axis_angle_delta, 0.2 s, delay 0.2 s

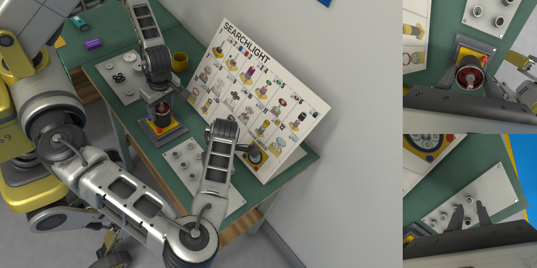R 373 -293 48, 0 0 -100, -28 -96 0, 30. L 326 -43 82, -1 0 -100, -97 -22 1, 58. Base. Camera 89 -610 860, 32 46 -83, 87 -49 6

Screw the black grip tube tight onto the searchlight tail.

right position: 0.0 0.0 0.0
left position: 0.0 0.0 0.0; rotation: 0.00 -0.03 1.00 14.5; gripper: 7.3
base: 0.0 0.0 0.0
